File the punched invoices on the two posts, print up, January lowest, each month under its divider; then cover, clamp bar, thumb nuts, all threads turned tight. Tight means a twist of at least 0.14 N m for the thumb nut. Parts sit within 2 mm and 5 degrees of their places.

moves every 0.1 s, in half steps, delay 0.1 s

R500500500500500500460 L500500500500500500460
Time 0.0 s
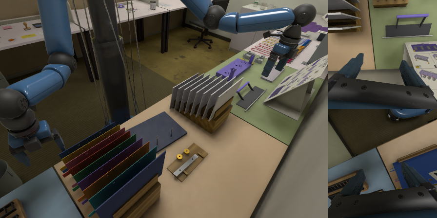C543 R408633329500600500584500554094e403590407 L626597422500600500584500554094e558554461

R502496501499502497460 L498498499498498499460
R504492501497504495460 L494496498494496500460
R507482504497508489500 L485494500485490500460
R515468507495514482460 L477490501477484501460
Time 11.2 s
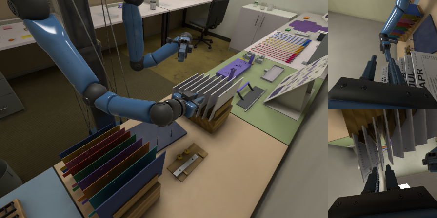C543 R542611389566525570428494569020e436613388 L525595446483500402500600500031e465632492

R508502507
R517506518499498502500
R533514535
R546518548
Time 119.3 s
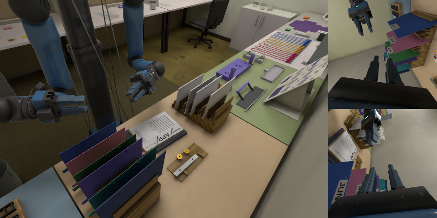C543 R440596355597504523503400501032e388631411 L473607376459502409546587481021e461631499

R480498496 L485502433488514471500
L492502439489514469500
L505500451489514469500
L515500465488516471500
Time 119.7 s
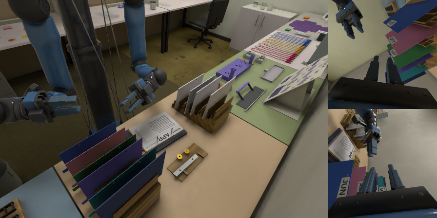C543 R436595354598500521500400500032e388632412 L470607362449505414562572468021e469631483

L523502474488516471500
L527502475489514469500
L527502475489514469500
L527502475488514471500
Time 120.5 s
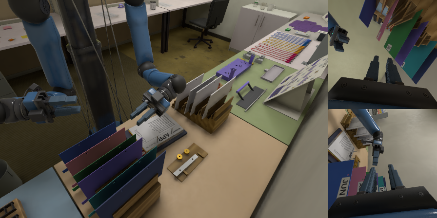C543 R436595354598500521500400500032e388632412 L481609350435516425575530441021e482625461

L524520476488514471500
L522522477489514474500
L517516484493510481500
L511508493497504489500
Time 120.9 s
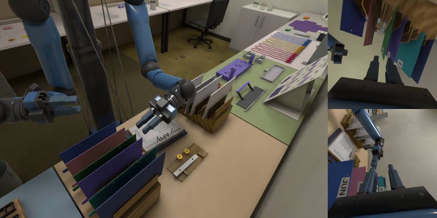C543 R436595354598500521500400500032e388632412 L487613345432524431572509432021e487620453

hold
L499502502499500497500
L497500501
hold
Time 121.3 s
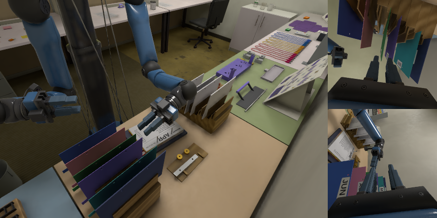C543 R436595354598500521500400500032e388632412 L487614344432526431572505431021e489619451

L499500497
L492502491
L482506484
L466512467
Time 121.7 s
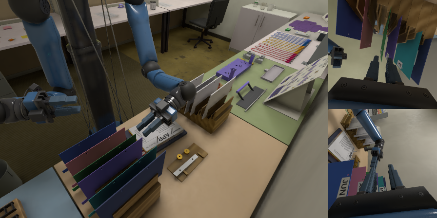C543 R436595354598500521500400500032e388632412 L486614343432526431572505431021e488618451

L454516454
L460514460
L476508476
L490504491
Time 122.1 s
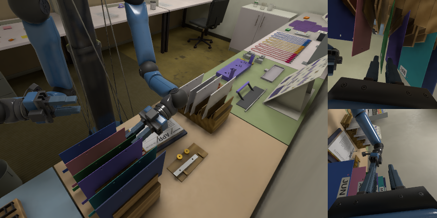C543 R436595354598500521500400500032e388632412 L478617334432526432572505431021e486617447

hold
hold
L500498500500500500479
hold
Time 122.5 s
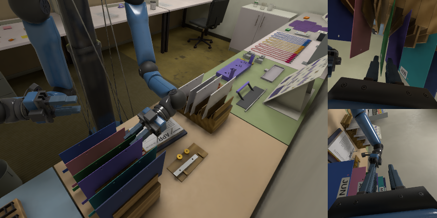C543 R436595354598500521500400500032e388632412 L477618334432526431572505431021e485616446

L498500499
hold
hold
hold
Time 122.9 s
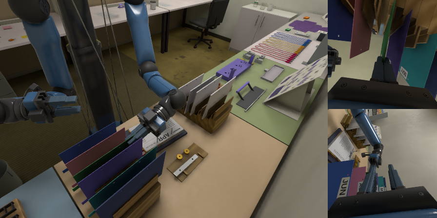C543 R436595354598500521500400500032e388632412 L477618334432526431572505431005e485616446

hold
hold
L502488501
L506474502500500500500
L509446505
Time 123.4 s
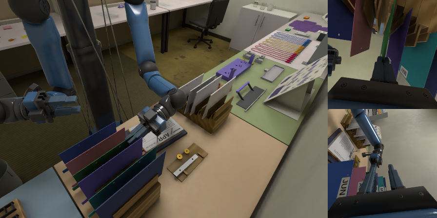C543 R436595354598500521500400500032e388632412 L477616334432526431572506431004e485616446

L514420509
L516404509
L516400509
L516402509501500503500
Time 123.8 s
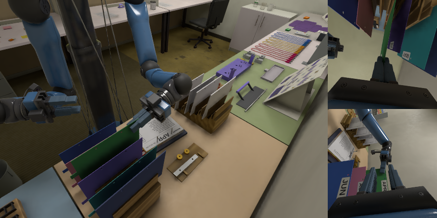C543 R436595354598500521500400500032e388632412 L480598335432526431572506431004e488614443

L517414512503500505500
L519444519508500513500
L523472528517498520500
L527488536521496525500
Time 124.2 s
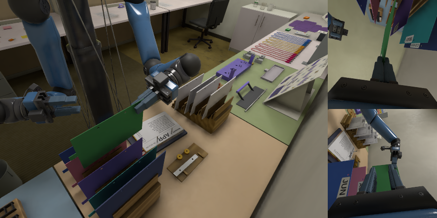C543 R436595354598500521500400500032e388632412 L485583339431525432572514432004e493609439

L530496539523496528500
L530498539523498528500
L530498539523496528500
L530502539523496528500
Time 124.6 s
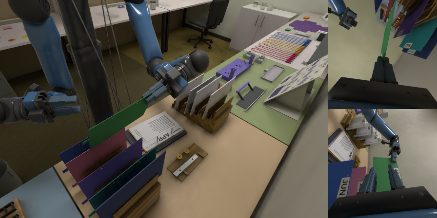C543 R436595354598500521500400500032e388632412 L491582347428522434568540439004e496610443

R504500501499500497500 L530504539525498529500
R517502505495500494500 L530504539525498529500
R536504513491502489500 L529508541523496528500
R560508523486502479500 L531508541523496528500
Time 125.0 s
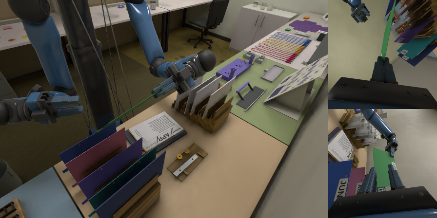C543 R439596354598498521497400502032e388632413 L498583356425518436558565450004e499612447

R578510531481502473500 L530506539523496528500
R582510532481502473500 L527508534525496529500
R573510529482502476500 L523508528525496529500
R548506519488502484500 L514506517523498526500
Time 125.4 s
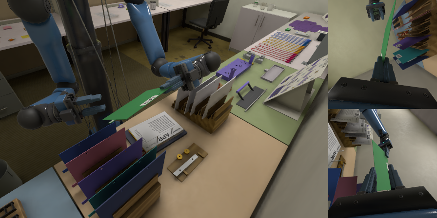C543 R456598361596482521478404516032e388631423 L504585364424513436543584466004e501615453

R522504509494502492500 L506506506521498525500
R508502502497500497500 L499504502515498519500
L497502501509498511500
hold
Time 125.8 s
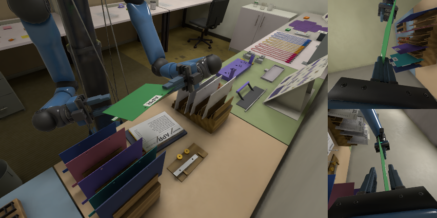C543 R461599363595477522473406520032e386631426 L505586366423509436529593479004e501616455

L500500500
hold
hold
R511496504
R525492506501500498500
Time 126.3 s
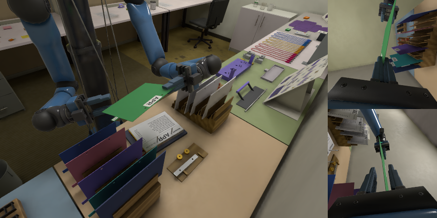C543 R461599363595477522473406520032e386631425 L505586366423509436528594480004e501616455

R549486511
R567484514
R557486513
R533490508
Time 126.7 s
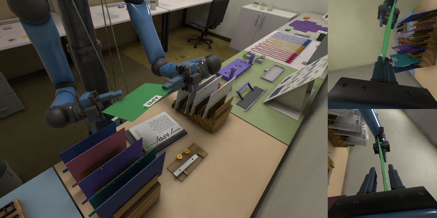C543 R473596366595476522472406520032e385631423 L505586366423509436528594480004e501616455

R513494504
hold
R500500500
R500500500500500500468
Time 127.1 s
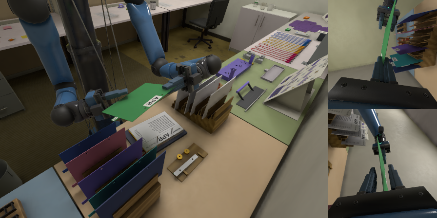C543 R475595366595476522472406520032e385631422 L505586366423509436528594480004e501616455

hold
hold
hold
hold
hold
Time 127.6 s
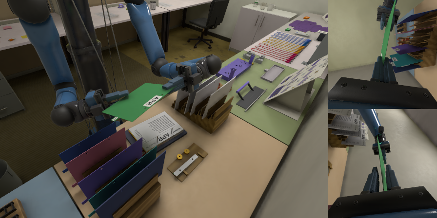C543 R476595366595476522472406520014e385631422 L505586366423509436528594480004e501616455

hold
hold
L500498500500500500521
hold
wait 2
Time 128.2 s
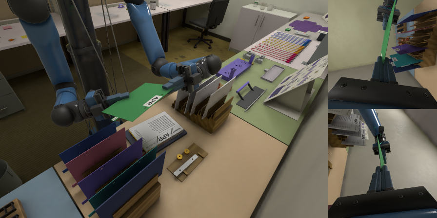C543 R476595366595476522472406520004e385631422 L505586366423509436528594480004e501616455

hold
hold
L501500503
L514496509
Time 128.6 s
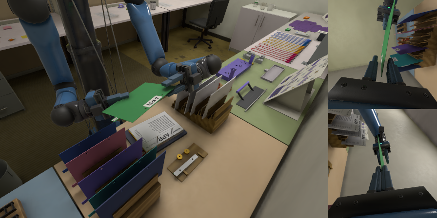C543 R475595366595476522472406520004e385631422 L505586366423509436528594480025e501616455

L531492516
R499500502 L551486526
R496502505 L559484531
R485510514505504504500 L543488524
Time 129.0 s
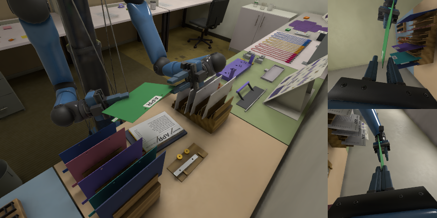C543 R475595366595476522472406520004e385631422 L512584369423509436528594480025e504614456

R476518524508508509500 L517496512
R478520537512514514500
R489522549517520520500 L498498499503498499500
R518520558519520520500 L496506499507496498500
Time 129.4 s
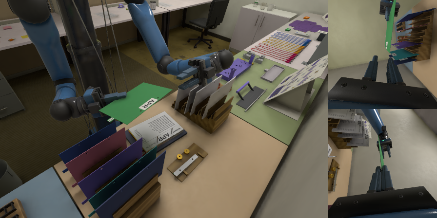C543 R472598371597482514480403516004e381630432 L518583372423509436528594480025e508613456

R544518562519518520500 L496514499511494497500
R554528561516518517500 L497522497516490497500
R553544558514516517500 L495526496521486494500
R545562556509510511500 L491530495525486493500
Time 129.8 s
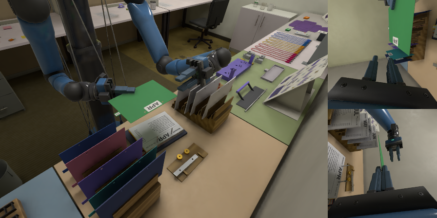C543 R479604385600496498496400504004e364625439 L517586372427516434530595489025e506614457

R536576551505504506500 L491530495527486494500
R523590541 L490532497527484494500
R509598526 L492536500530484492500
R500594515 L492538500531484493500
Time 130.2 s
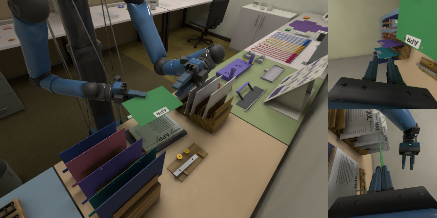C543 R487620395600502493502400499004e355624430 L515593371436533430535593512025e503616458

R496582507500502500500 L492536498530482492500
R495558503 L492534500530482492500
R495528503 L492532500530484492500
R497508501 L494526500523488494500
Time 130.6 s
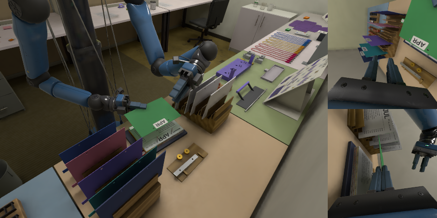C543 R486637398600502492502400499004e353624428 L514601371448552433536585538025e499617457

L496516501512492495500
L497508501507496498500
hold
hold
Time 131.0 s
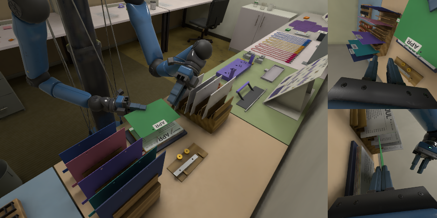C543 R486639398600502492502400499004e353624428 L512605371454562436536579550025e497618456

R506500495
R510502488
R517506480500498500500
R521508473
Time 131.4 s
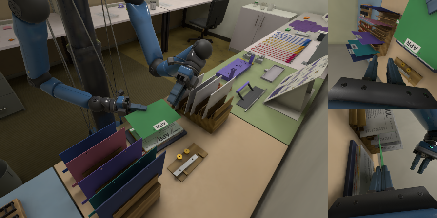C543 R487639396600502492502400499004e355624429 L512605371454562436536579550025e497617456

R517506478
R508506488499500502500
R504506495
R500510500
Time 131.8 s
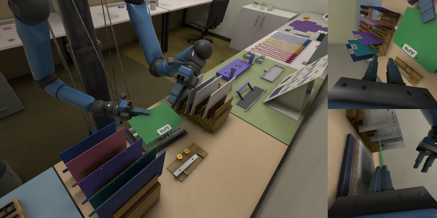C543 R491640392600502493502400499004e360626429 L513605371454562436536579550025e497617456

R497518501502500501500
R500522500504500501500
R501520498505500504500
R500518500508500507500
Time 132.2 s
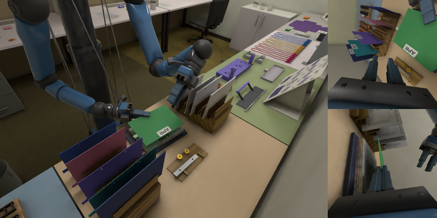C543 R491644392600503493503400498004e361627429 L512605371454562436536579550025e497617456

R500516500510500507500
R500512500508500507500
R500508500505500506500
R500502500503500503513
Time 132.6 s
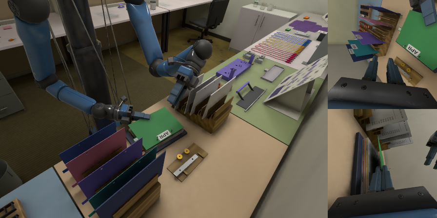C543 R491648392599509494508401492004e362627429 L512605371454562436536579550025e497617456

hold
hold
R500500500
hold
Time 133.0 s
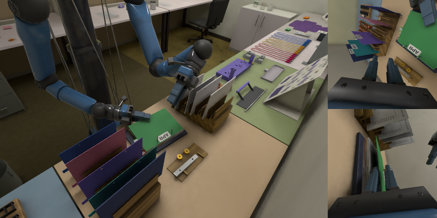C543 R491648392599510494510401490017e362627429 L512605371454562436536579550025e497617456

hold
R483498501500498500500 L501498509497500501506
R465494504 L504496522493496502500
R450494505500498500500 L507492550488492505500
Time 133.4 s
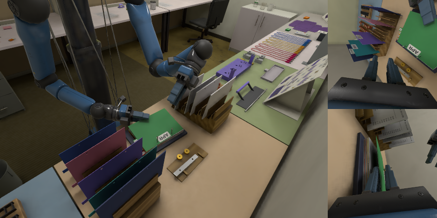C543 R489648392599510495510401490017e361626430 L513605372454560435535580549025e497618456

R446490506500498500500 L511490579483488507500
R465478506496496499500 L515488593478484510500
R492460506490494497503 L517488595476484509500
R511436512483490495500 L517488595476484509500
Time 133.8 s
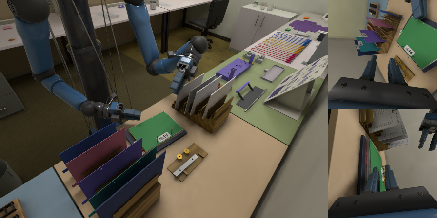C543 R480644393599510497509401492017e356623437 L515602389458548423526588541031e492624470

R523414522475484492500 L517488595477484512500
R535406530471482491500 L515488593478484510500
R541406536471482491500 L516488591478486510500
R544408541471482491500 L517488593478486510500
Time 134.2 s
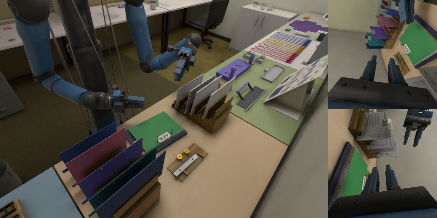C543 R486626398600505507504401512020e357624435 L519600410466530411515595527031e481630485

R545418543471482491500 L518488596476484509500
R548444542470482489500 L518488598476484509500
R551470537470482489500 L516488597478484510500
R556488530469482491500 L515488586481486509500
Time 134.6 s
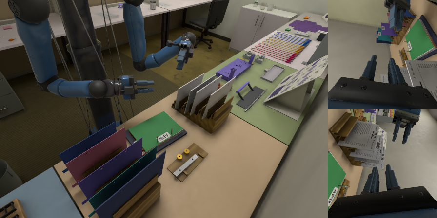C543 R496611407598500520493406534020e365628426 L522597432476512404505599511031e470632492

R561496527469480491500 L513490571483490507500
R562500523469480491500 L511496545488494505500
R561500521469482491500 L507500519495498503500
R551500512469482491500 L503500505
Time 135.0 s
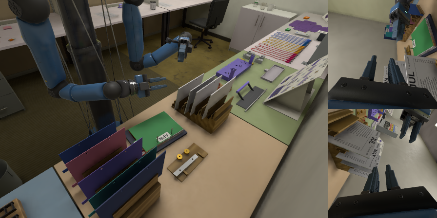C543 R509610413594499534480418553020e379631419 L525595445483500402501600500031e465632492

R538500499469480491500
R529502488469482491500
R522502484469482491500
R520502481469482491500
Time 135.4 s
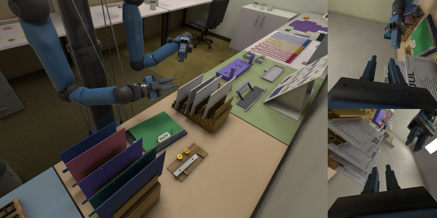C543 R518610413588501547465434567020e393632414 L525595445482500402500600500031e465632492

R520502481469482492500
R520502481469482492500
R521502479469482491500
R521502479469482491500
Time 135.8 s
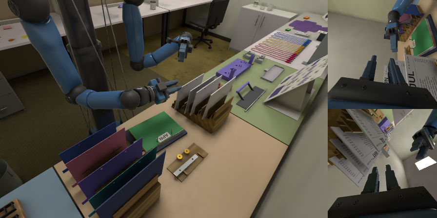C543 R522611408581508558451454574020e405630408 L525595445482500402500600500031e465632492

R520504481469482491500
R520510481469482491500
R521516479469482491500
R519520479471482493500
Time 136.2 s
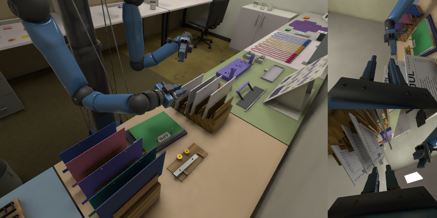C543 R527612404573516566438476574020e415626402 L525595445482500402500600500031e465632492

R516522482473484494500
R512518487479488493500
R506510494487492496500
hold
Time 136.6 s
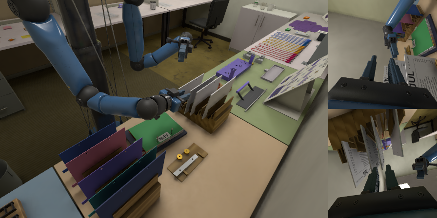C543 R530617400566525571428494569020e424622396 L525595445482500402500600500031e465632492

R500500500
hold
hold
R508502509
R517506518
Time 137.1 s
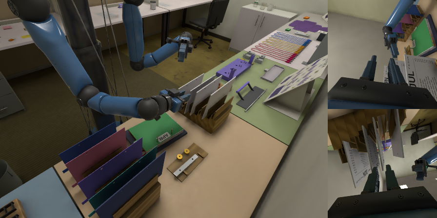C543 R530617400566526571428494569020e424622396 L525595445482500402500600500031e465632492

R533512535
R546516548
R538516541
R521510525
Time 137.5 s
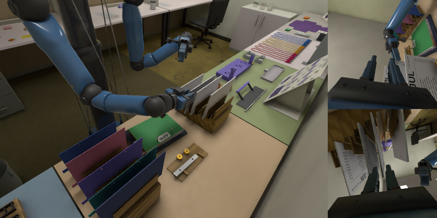C543 R537619408566526571428494569020e427621398 L525595445482500402500600500031e465632492

R509504511
hold
hold
R500498500500500500479
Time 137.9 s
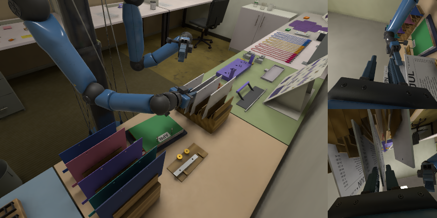C543 R540621411566526571428494569020e429620399 L525595445482500402500600500031e465632492

hold
hold
hold
R498500499
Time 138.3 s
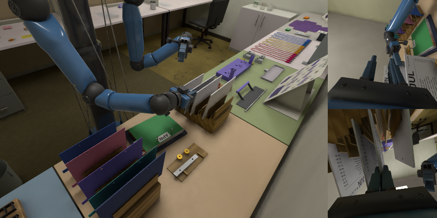C543 R541621411566526571428494569008e429620399 L525595445482500402500600500031e465632492

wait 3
R499490497
R497476495
R497444491
R493418487
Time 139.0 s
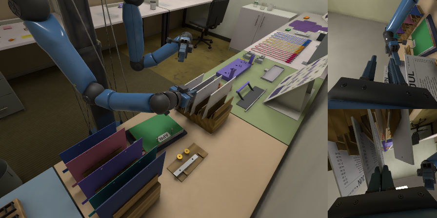C543 R540618411566526571428494569008e429620399 L525595445482500402500600500031e465632492

R492402485
R490398484
R490404484
R489414482506500502500
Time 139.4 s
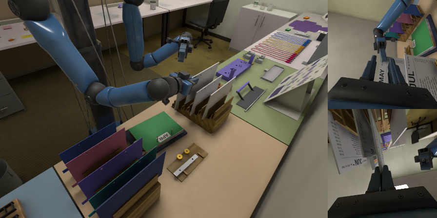C543 R539599407566526570428494569008e434617396 L525595445482500402500600500031e465632492

R484442476514502510500
R478470470520502517500
R473488466525504520500
R470496463526504523500
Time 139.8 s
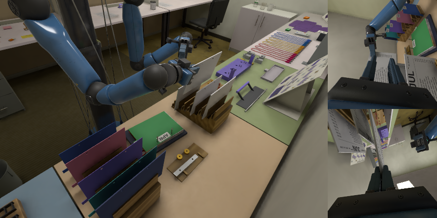C543 R535585402565525572430483569008e437613391 L525595445482500402500600500031e465632492

R470498461528504523500
R470498461528504523500
R470500461528504523500
R470500461528504523500 L499500497498500499500
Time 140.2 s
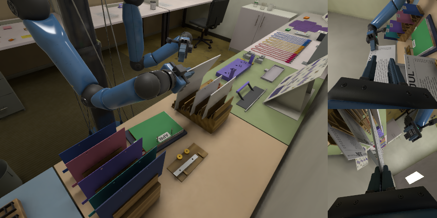C543 R528585393563522575438456565008e434614387 L525595445482500402500600500031e465632492

R468502461528502523500 L495504484492500498500
R468502461528504523500 L489508467487500494500
R470500461528504525500 L483512447478498489500
R470500461528504525500 L480516431471498487500
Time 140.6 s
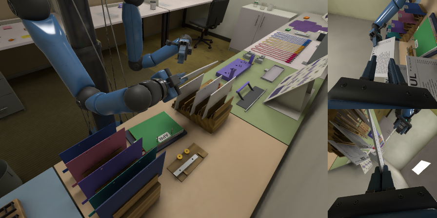C543 R522585385561517577450433555008e431614383 L524596442482495402503600495031e462632492

R473500464526504523500 L475520425467500486500
R477502472526504523500 L476520428467500484500
R486502483528504523500 L481516440474498488500
R495502494527504521500 L488512457481498492500
